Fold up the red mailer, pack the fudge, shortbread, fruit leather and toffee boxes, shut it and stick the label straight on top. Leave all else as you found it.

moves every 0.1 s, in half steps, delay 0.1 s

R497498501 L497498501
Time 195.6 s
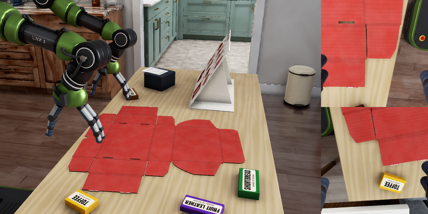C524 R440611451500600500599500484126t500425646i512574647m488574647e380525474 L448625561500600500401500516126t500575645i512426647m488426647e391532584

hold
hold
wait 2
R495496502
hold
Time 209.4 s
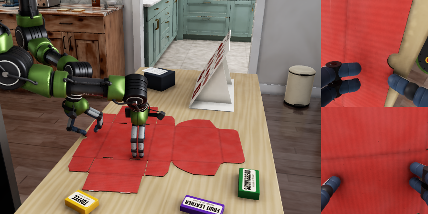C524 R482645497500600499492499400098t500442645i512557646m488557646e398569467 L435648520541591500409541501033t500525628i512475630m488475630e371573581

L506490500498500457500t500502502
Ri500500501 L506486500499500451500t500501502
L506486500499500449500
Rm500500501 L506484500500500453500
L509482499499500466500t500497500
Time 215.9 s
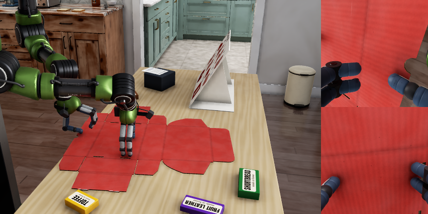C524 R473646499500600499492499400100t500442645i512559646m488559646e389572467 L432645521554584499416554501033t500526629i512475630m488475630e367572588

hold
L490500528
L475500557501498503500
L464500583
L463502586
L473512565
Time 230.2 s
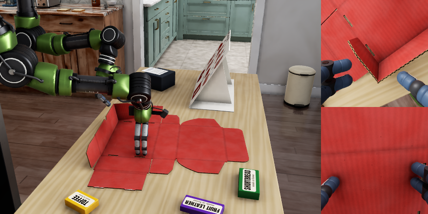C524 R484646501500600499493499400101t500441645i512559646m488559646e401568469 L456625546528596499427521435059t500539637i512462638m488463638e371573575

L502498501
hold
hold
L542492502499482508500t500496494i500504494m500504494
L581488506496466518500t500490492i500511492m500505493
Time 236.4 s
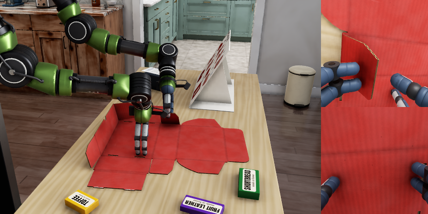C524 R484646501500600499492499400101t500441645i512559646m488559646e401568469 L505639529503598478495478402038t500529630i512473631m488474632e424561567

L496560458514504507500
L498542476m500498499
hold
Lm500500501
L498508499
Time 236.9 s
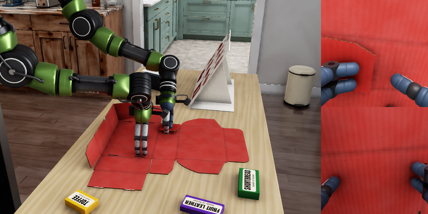C524 R484646501500600499492499400101t500441645i512560646m488559646e401568469 L505647523499599487494486401040t500529630i512473630m488470630e430557563

L501486509494498498500i500500501m500502502
L502462524487498493500
L506442549479494494500
L508436573473492497500m500501501
L511452593466490507500
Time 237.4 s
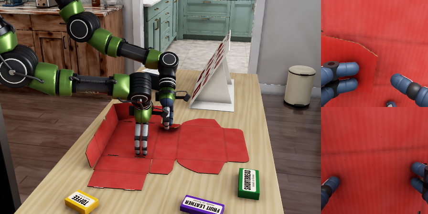C524 R484646501500600499492499400101t500441645i512559646m488559646e401568469 L505643525502598482494482402039t500529630i512473631m488472631e426560566

L514472598466490513500m500501500
L512488574472494513500
L508496543m500500499
hold
hold
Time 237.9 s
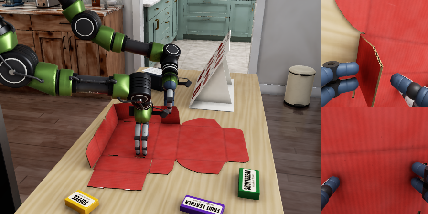C524 R484646501500600499492499400101t500442645i512560646m488559646e401568469 L507636541498593463501463407039t500529630i512473631m488473631e428559575

hold
hold
hold
R480500491498504499500 L492482506504498499500t500504500i500496500m500496500
R464474483501508498500 L480462510508496501500t500512510i500487510m500488510
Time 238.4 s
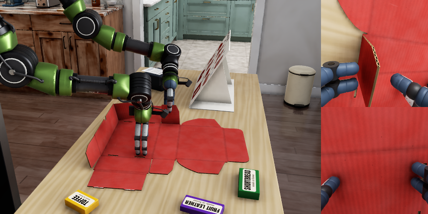C524 R484646501500600499492499400101t500441645i512560646m488559646e401568469 L507636541497593462501462407039t500529630i512473631m488472631e428559575

R437454473501510496500 L460452517513494500500t500518516i500479516m500480516
R420438467502512494500t500505500i500495500m500495500 L440452519518492498500t500515513m500483513
R408434465502512494500t500514501i500489501m500489501 L420460516526490499500
R406438466502510494500t500502500i500498500m500497500 L413470501534488499500t500505502m500497502
R407440469501508496500t500507500i500492500m500492500 L420480457538486501500
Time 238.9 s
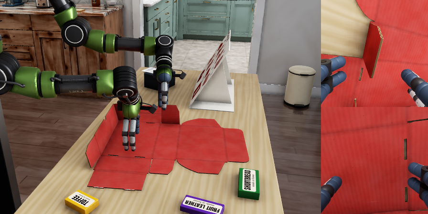C524 R472637495503600500485501401085t500449646i512551647m488551647e380573465 L498628545499596473506473404079t500548645i512451646m488451646e409569574

R410442472t500510492i500490495m500489494 L432492412540486501500
R410442472500504500500t500511493i500489494m500489493 L430512388536486500500
R408444473500504500500t500509497i500494499m500494499 L420532391530488500500
R403448474501506498500t500514497i500489498m500489498 L403560427521492501500
R401456473501506496500t500503500i500498500m500498500 L396580465513496500500
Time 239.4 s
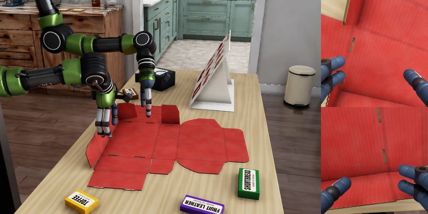C524 R456626490505600501482501402063t500460640i512540643m488540642e365574463 L485629531500600496514496401082t500550645i512451647m488451647e398572569

R402480471502510494500t500508497i500492498m500492497 L415588493
R411510468502514494500t500512496i500490497m500490497 L447586505
R443546469502518494500t500495498i500502496m500503497 L477570505
R476570472502516494500t500496500i500503500m500504500 L493554502
R496562482t500488500i500508498m500509499 L498532499
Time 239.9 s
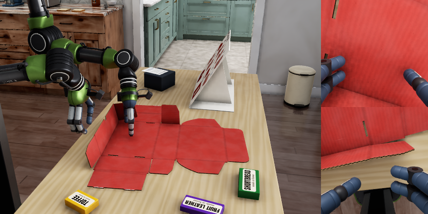C524 R438625484509600502474504404045t500470637i512532640m488531639e342570462 L470645527499600502516502401082t500550645i512451647m488451647e387573570

R501540490499506496500 L497524503
hold
Rm500501499
R502502501500500500500 Lt500502501
Lt500503501
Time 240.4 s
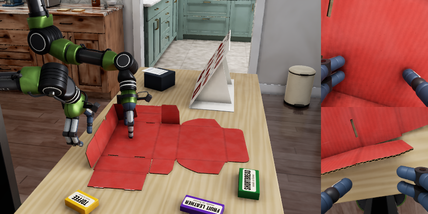C524 R438631482511599501470505405060t500461637i512538638m488538638e341569463 L470645526500600501516501401081t500549645i512451646m488450646e388573570

R504504501 Lm500501501
R510528501
R521558501500502500500
R528576499 Lt500504501i500500501m500501501
R532578499499498502500
R534554493495482502500
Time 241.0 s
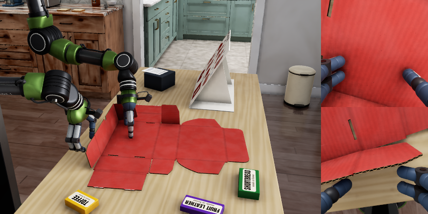C524 R440638482511599502470505405060t500461637i512538638m488538638e344570463 L470645526500600501516501401081t500549645i512451646m488450646e387573570

R538526490493464502500 Lm500502501
R536506489489444502500
R535498491487432502500 Lt500505500
R533496497487424502500
R530494504487422502500
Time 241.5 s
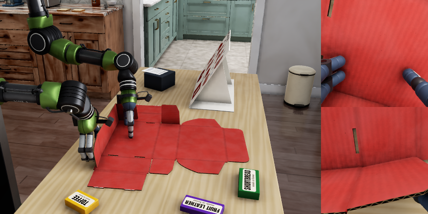C524 R446644481510599499494499400060t500461637i512538638m488538638e356573463 L470645526500600501516500401081t500549646i512451647m488451647e387573570

R529492513487420502500
R528490523487420500500 Lt500505500
R527486537487422500500
R524480553490428499500
R518476568494454500500 Lt500506500
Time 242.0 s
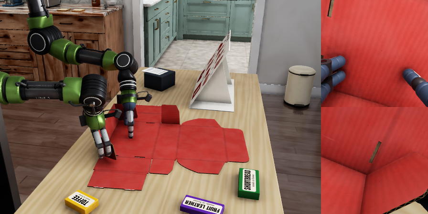C524 R452643484512599495551490414060t500461637i512539638m488538638e371574463 L470645526500600501516501401081t500549646i512451647m488451647e387573570

R512476581497486501500
R502482584504522501500i500498500
R496486582508548503500 Li500499500
R490492571510562501500 L497524501
R488498557512564502500t500501500 Lt500506500
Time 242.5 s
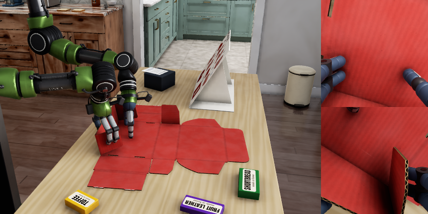C524 R453639498512599495554489416061t500461637i512538638m488538638e373574464 L470645527500600501516501401081t500550645i512451647m488451647e387573570

R491502537510548501500i500500499 Lm500501500
R495502520506528500500i500501500m500497500 Li500498501
Ri500501500 Lt500507500
R502500501500502500500m500494500
R507498487498480499500m500492499
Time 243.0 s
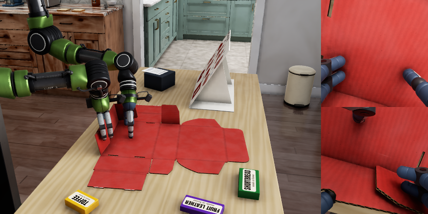C524 R452639505510599496528493404061t500462637i512538638m488543639e370574463 L470645526500600501516501401081t500549645i512451647m488451646e387573570

R511494470494458500500m500491499 Lm500501501
R513490447492440499500t500499500m500492499
R510486429490434499500
R504472418492444499500 Lt500507500
R495454420494460500500t500501500m500499500
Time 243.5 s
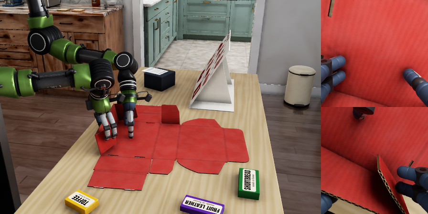C524 R453637497513599495556489418059t500460637i512538638m488534638e373574464 L470645527500600501516501401081t500550645i512451647m488451647e387573570

R486434438498482495500m500502500
R481422459500496489500t500502500m500504500 Li500497500
R484438479501504490500
Rm500502501 Lt500508500
R499486497
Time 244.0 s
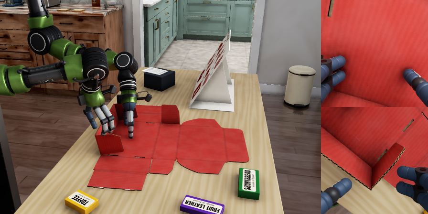C524 R451626487518598496565485425059t500461637i512538638m488537638e367574463 L470645526500600501516501401082t500550645i512451647m488451647e387573570

Rt500499500
R503500499500500500500 Lm500501500
hold
hold
R545502493504520506500t500504494i500496494m500496494
R590508486509538512500t500509493i500492494m500492494
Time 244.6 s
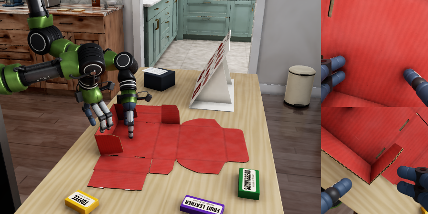C524 R451624487518598496562485423058t500462636i512537637m488536638e367574463 L470645526500600501516501401082t500550646i512451646m488451646e387573570

R628530476513554517500t500506498i500496499m500496499
R640554465517560519500t500502496i500498496m500499496
R639566450519564519500t500502498i500497497m500498497
R635564431522568516500t500502497i500498496m500498496 Li500496501
R633548414524568515500t500503499i500497499m500497499
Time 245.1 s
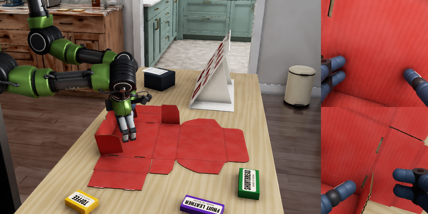C524 R474632481506600501533499405045t500468630i512530631m488531631e388572464 L470645527500600501516501401082t500550646i512451646m488451646e387573570

R628534403523566513500t500503498i500498499m500497499 Lm500501501
R612536413520556509500t500509496i500494498m500493498
R590544432515544505500t500503499i500498499m500498499 Li500496500m500501501
R557540459t500506499i500496499m500496499
R530524481504514499500t500496502i500502501m500502501
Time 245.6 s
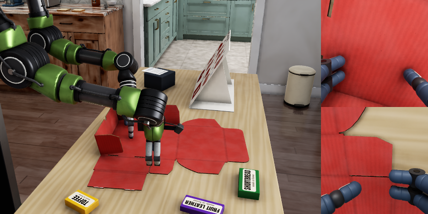C524 R496640466501599514493514401034t500475627i512526629m488525630e412564456 L470645526500600501516501401083t500550646i512451647m488450647e387573570

R511510493
hold
Rt500498501i500501501
hold
hold
hold
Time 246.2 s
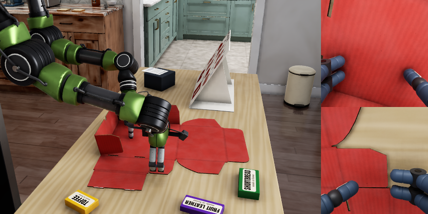C524 R498642464502599515490515402039t500471629i512528631m488527630e416561454 L470645526500600501516501401083t500551646i512450647m488450647e387573570

R502502501
R504502501
Li500497500m500502500
Lt500507499
Lm500502501
hold
Lt500506500i500497501m500502501
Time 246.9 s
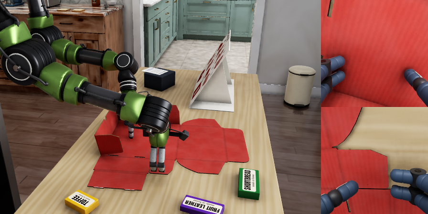C524 R499642464502599515490515402039t500471629i512528631m488527630e417561454 L470645526500600501516501401084t500551645i512451646m488450646e387573570

hold
R498512499
R496530499 Lt500505501
R496544499501498503500 Li500498501
R498544499 Lm500503501
R500534500
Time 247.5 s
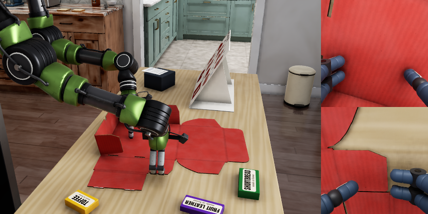C524 R498646464502599515490515402039t500471629i512528631m488527630e418560454 L470645526500600501516501401083t500551645i512450647m488450647e387573570

R501520503500500500500
R501510509 Lt500505500
R502506518
R501506522
hold
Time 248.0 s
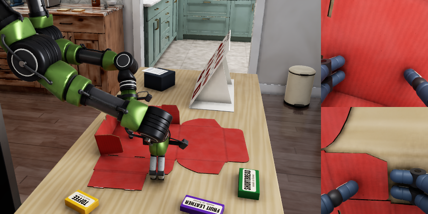C524 R499649465502599515490515402039t500471629i512527630m488527630e421558453 L470645526500600501516501401083t500551646i512450647m488450647e387573570

R500504511
R499502508i500499501m500499501
R500498506 Lt500504500i500499500
R500494506i500498501m500498501
R500490506i500497501 Lm500504500
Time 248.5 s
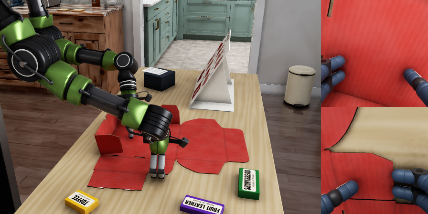C524 R499649466502599515490515402042t500471629i512530631m488530631e420559454 L470645526500600501516501401083t500551645i512450647m488450647e387573570

R500486506i500496500m500496500
R500478506509500499500
R499470508522500497500i500495499m500495499
R500464511533500497500i500494498m500494498
R502458513537500496500i500493498 Lm500505501
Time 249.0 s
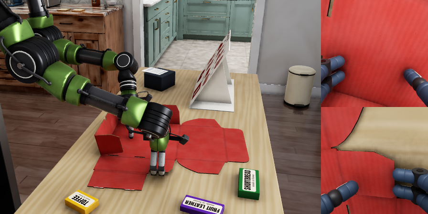C524 R499646467502598519490519402042t500471629i512531632m488531632e419559454 L470645526500600501516501401083t500551645i512450646m488450646e387573570

R500454523533498497500i500492497m500493497 Li500500501
R502450537m500492497
R503450550i500492497m500492498
R503454563i500492498 Lm500506501
R504464572m500493500 Li500501501
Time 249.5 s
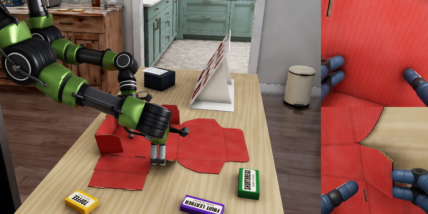C524 R500635471504593536491536407039t500471629i512527629m488527629e416561453 L470645526500600501516501401083t500550645i512450647m488450647e387573570

R505476576
R505492576500500500500i500499502m500499503 Li500501500m500506501
R503512573492502497500i500502504m500503504 Li500501500
R504532572484502496500i500505504m500506505 Lt500503501
R503552569475502493500i500508505m500509506
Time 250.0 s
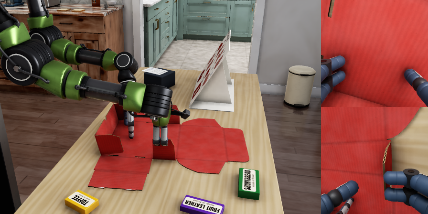C524 R501630485505594534491534407030t500471629i512518627m488518626e414563459 L470645527500600501516501401083t500552645i512451647m488451647e387573570

R505564570472500496500i500507503m500509504 Lt500502501
R507566570472500501500i500505501m500506502
R506566566478500507500i500502500
R507564551484500509500m500502500
R504550531490500509500i500500499 Lt500502500
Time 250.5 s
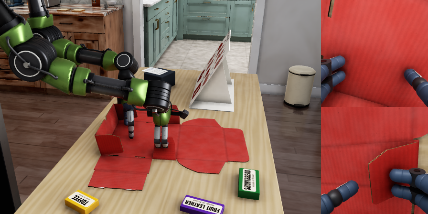C524 R502641496505598518491519402040t500471629i512527631m488530633e416561465 L470645527500600501516501401083t500551646i512451647m488451647e387573570

R503532516m500499499 Lt500501500
Rm500499499
R499512504500500500500m500498501
R499498497503500497500i500500501m500497501
R497474486507500492500 Lt500501501
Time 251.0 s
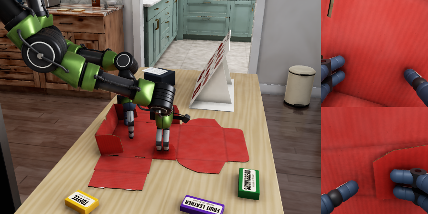C524 R502647500501599513490513401041t500471629i512527630m488530630e422557468 L470645526500600501516501401083t500551645i512450647m488450647e388573570

R495452466514500490500m500497502
R494436440520500490500m500498501
R491442418529500496500m500498501
R491460401536498500500
R492480410534498506500m500500499
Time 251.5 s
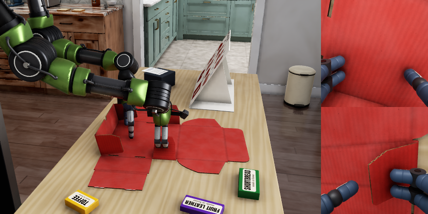C524 R501639493506597522491523403039t500471629i512527631m488527631e415562463 L470645526500600501516501401083t500551646i512451646m488451647e387573570

R496490439m500501499 Lt500500501
R497496471511500504500
hold
Li500502500m500507500
hold
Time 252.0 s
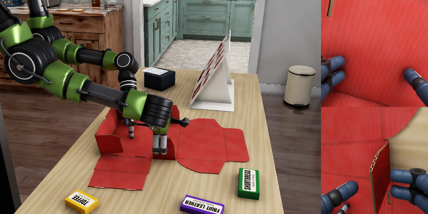C524 R500636482504593537491537408039t500471629i512527631m488527631e417561456 L470645526500600501516501401083t500551646i512450646m488450647e387573570

L495524502504500501500
Li500502501
Lt500499500
hold
R502490494494500504500t500501500i500499500m500499500 Lm500506501
R503468486482498508500t500505498i500496499m500496499 Li500503501
